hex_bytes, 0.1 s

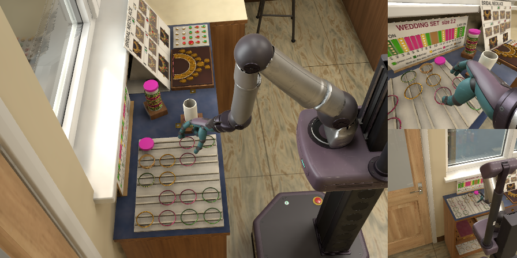R -96 1213 898, -49 82 -31, -62 -7 78, 69, tips 15 5 124, 24 88 125, 6 89 125, -10 40 66, -21 39 59. Base. Camera 1297, -5 78 62, 100 6 0

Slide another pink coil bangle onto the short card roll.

7E97DB8568078057F5476800800800800800800800800800800800800800800800800800800
